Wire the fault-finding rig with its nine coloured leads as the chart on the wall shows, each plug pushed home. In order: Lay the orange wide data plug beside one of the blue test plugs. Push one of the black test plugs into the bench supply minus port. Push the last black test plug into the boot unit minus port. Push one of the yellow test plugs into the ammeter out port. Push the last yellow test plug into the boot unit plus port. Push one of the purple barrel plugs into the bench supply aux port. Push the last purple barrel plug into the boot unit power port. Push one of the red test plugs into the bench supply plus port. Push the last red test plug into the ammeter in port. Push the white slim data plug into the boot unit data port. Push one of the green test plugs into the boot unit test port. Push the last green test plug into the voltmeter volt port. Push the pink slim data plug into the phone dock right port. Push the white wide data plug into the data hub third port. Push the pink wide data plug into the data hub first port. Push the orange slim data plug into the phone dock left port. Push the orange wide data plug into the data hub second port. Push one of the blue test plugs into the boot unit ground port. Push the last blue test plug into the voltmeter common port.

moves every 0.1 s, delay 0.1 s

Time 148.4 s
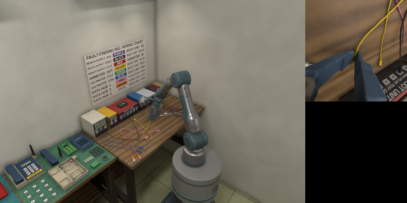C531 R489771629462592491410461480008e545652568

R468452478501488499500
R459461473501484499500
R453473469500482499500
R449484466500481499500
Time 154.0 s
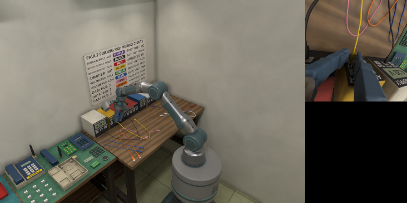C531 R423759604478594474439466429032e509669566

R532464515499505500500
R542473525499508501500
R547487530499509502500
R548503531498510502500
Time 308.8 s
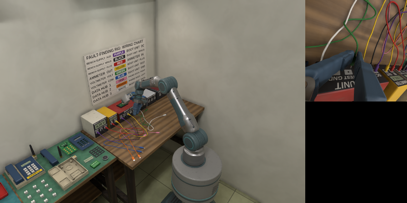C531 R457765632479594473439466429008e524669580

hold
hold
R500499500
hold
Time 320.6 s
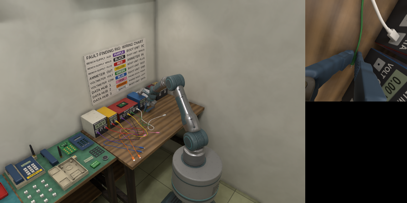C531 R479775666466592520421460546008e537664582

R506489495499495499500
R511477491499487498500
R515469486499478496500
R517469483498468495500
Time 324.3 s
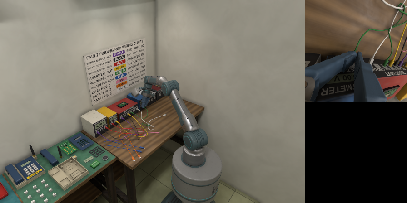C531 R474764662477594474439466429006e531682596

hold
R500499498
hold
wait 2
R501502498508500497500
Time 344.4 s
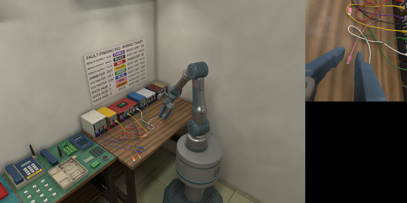C531 R512762617449584480445486582032e571638572

hold
hold
R500499499501499500500
R500499499
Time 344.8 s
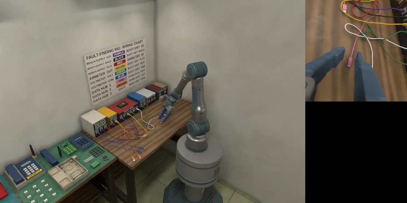C531 R511765617447583483451487586032e571639574

R500499499499499501481
R500499498495498508500
R500500498491497516500
R500502499486496524500
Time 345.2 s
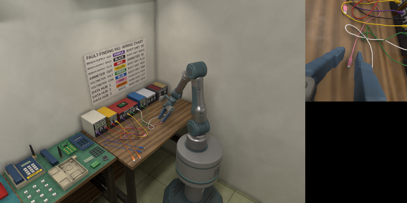C531 R511765616444580480450487586026e570639576

R499504499484496528500
R499508500486497525500
R500510500490497519500
R500510499494498511500
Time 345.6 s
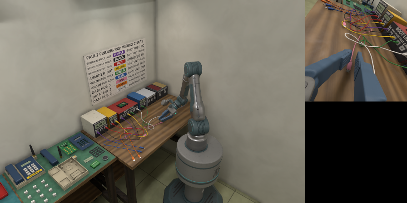C531 R510768616421547461450486586013e569652609

R500509498
R500507497
R501505498500500500496
R500503499
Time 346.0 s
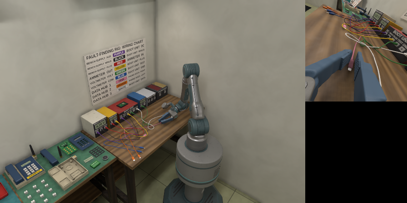C531 R510772616418540459450486585013e569656615

hold
hold
hold
hold
R500496500
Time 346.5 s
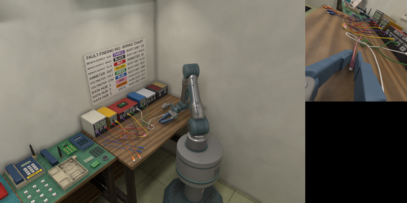C531 R510772616418539458450486585011e569657616

R500491500
R501484502
R503481506
R504486512501501500500
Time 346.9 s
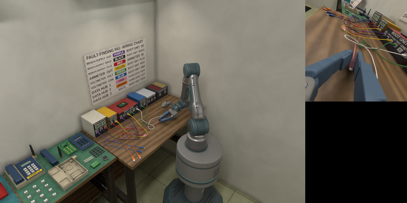C531 R510768617418540458450486585011e569655612

R505494516
R506499520500502500500
R508500522
R509499524500502500500
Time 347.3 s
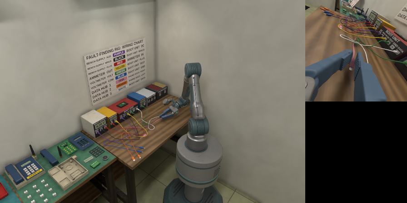C531 R513766625418540460452486586011e572654612

R508498526
R509499526500502500500
R509499525
R509499523500502500500
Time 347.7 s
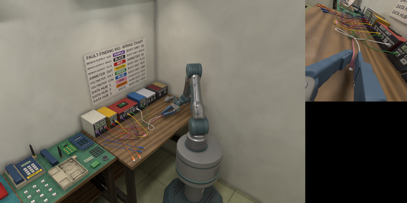C531 R517766638417540462454486588011e575657617

R508499521
R507499518501501500500
R506499514501501500500
R502502507
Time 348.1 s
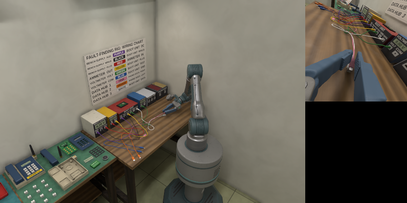C531 R520766646416540463455486588011e577660620

R498505500
R494506497
R493504496
R496503497
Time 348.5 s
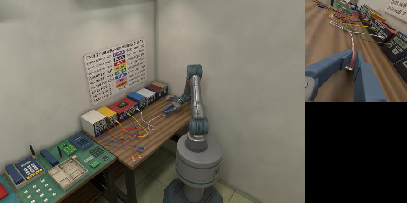C531 R519768646416540464455486588011e576661621

R499503498500500500505
hold
hold
hold
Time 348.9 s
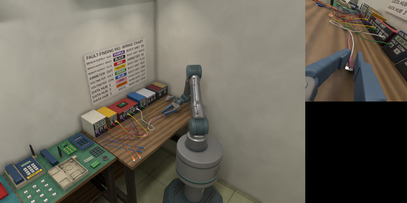C531 R518769646416540464455486588016e576662622

hold
R500499499502501496500
R500500500505502491500
R500501499507502486500
R500501500507502483500
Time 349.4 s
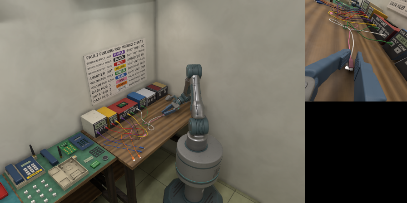C531 R518770646419549467456486589016e574657616

R501501501508503482500
R501502500509503481500
R501503500509502479500
R502503500509502478500
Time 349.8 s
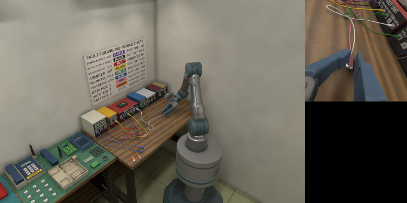C531 R518771647434572477456488589016e570649603

R502503500510502479500
R502503499510502480500
R502503499509502480500
R503503500509503481500
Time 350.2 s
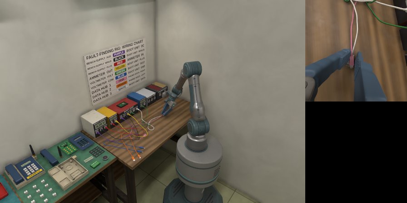C531 R519773647456589488455489589016e567645594

R503502500508502482500
R503502499508502483500
R502502500507502484500
R502502500506501487500
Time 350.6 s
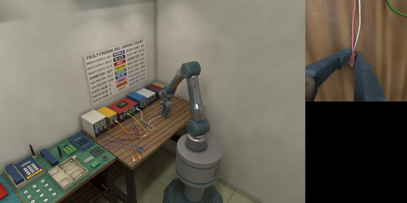C531 R520775647483599502455490589016e562643587

R502503500504501491500
R502503500503501494500
hold
R501503499
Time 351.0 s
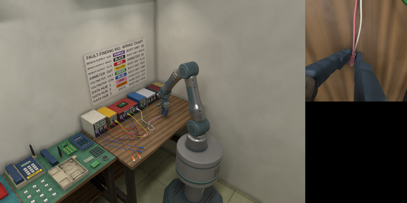C531 R521775648495600508455491589016e559644587

hold
hold
hold
R501500499500500500504
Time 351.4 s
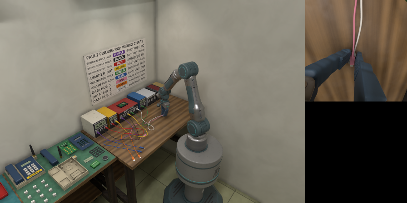C531 R521776648496600508455490589016e559644587

R501499499500500500492
R501499499500500500492
R501499499500500500490
hold
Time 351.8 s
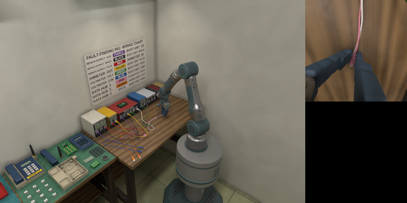C531 R521776648496600509455490589012e559644587

hold
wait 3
R500499499500500500505
hold
R500497499
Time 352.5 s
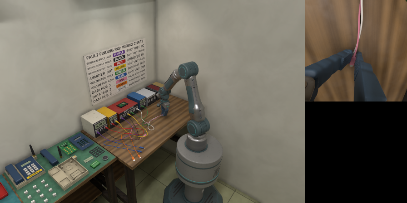C531 R521776648496600508455491589013e559644587

R500496499500500500496
hold
hold
R501499500
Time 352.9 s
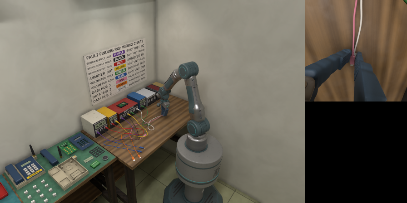C531 R521775648496600508455491589009e559644586

hold
hold
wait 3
R501502499501500500508
R501503499
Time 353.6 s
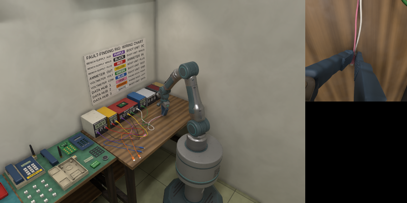C531 R521774648496600508455491589009e560643586

R500504499
R501506499
hold
hold
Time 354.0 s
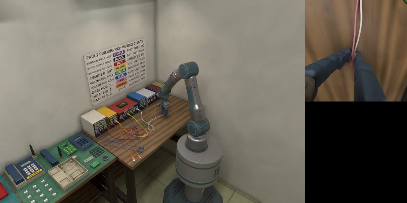C531 R521775648496600509455490589017e559644587

hold
R500499500500500500505
R500499501
R501498502
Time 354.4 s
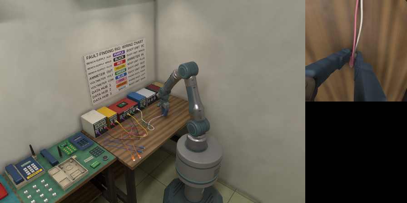C531 R521776648496600509455490589021e559644587

R503498502
R503498501
R501498500
hold
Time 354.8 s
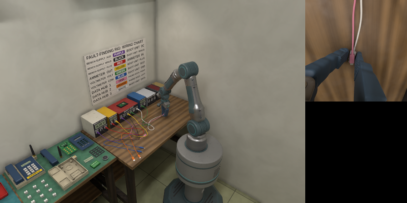C531 R521775649496600509455490589022e559644587

hold
R500499497500500500495
R499499495500500500488
hold
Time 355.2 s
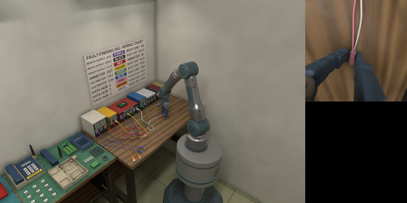C531 R521775648496600509455490589012e559644587

hold
R500499499500500500497
hold
hold
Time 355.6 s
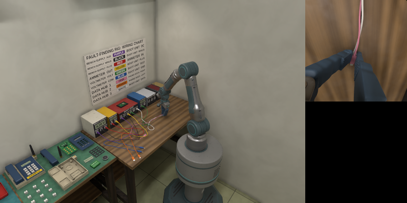C531 R521775648496600509455491589011e559644587

hold
R511491500
R521484502
R531482503499500500500
R536484505498499500500
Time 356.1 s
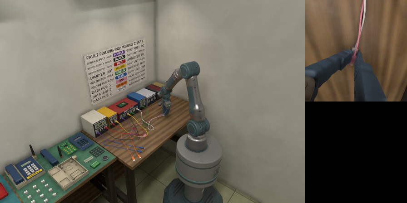C531 R525772648496600509455490589011e562642584

R540485506
R543487505499498499500
R545488505499497498500
R546490505499497498500
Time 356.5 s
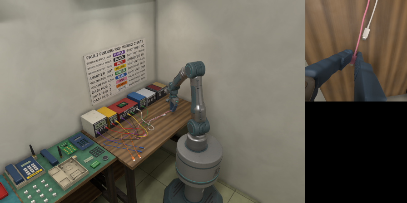C531 R542766651495600506453492588011e570640580

R546491505499497498500
R546492504499496498500
R546492504499496498500
R547492503499496498500
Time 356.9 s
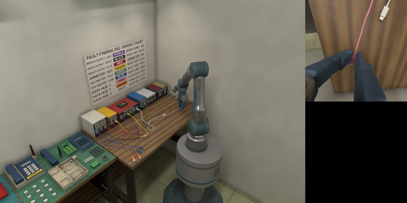C531 R563763653497600504448495585011e577639578

R547493503499495498500
R547494502499495498500
R547495502499495498500
R546496501499495498500
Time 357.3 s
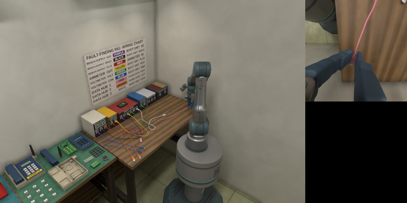C531 R581760655498600502443497582011e580639578

R541496501499495498500
R534497500499495498500
R520498500
hold
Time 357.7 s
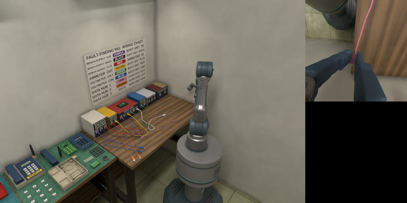C531 R599759655499600500437499577011e584640580

hold
R500499499
hold
hold
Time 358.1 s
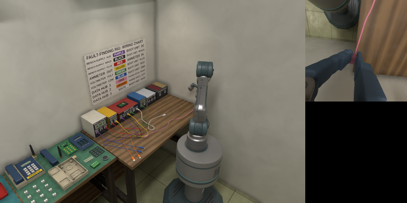C531 R600759656500600500437500577011e584640580

R500487500
R500473501
R499457502502500500500
R499448504504500500500
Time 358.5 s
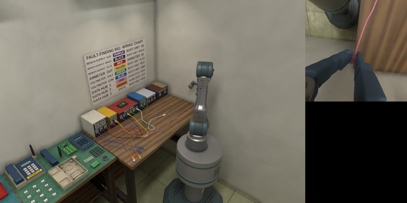C531 R600752656500600501437500577011e584639577

R499442505509500499500
R499441506514500498500
R498440506516499497500
R497440506516499497500
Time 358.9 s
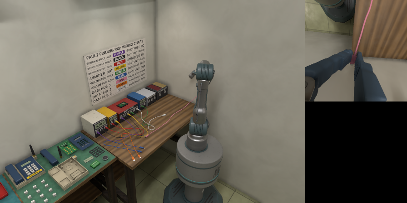C531 R599728659502599516436489576011e580637562

R496441507516499498500
R495441508516499498500
R492441510516498498500
R490441511516497498500
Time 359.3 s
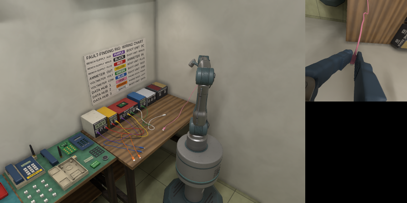C531 R597699663505591542434472570011e577638544

R486444515516495498500
R480449519515494499500
R471463527510491499500
R464481534505488498500
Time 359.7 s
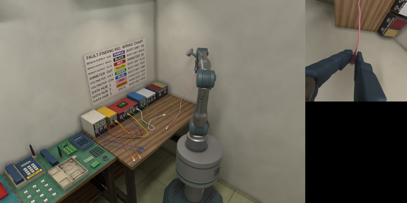C531 R590680669504581558429461558011e577638539

R461503538500486497500
R461519536496486497500
R462528533493486496500
R463532531492486496500
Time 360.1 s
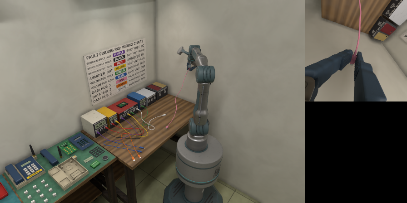C531 R572684687496584555415468543011e579637558

R464536529491487496500
R466538528491487496500
R468539526490486495500
R470541523490485494500
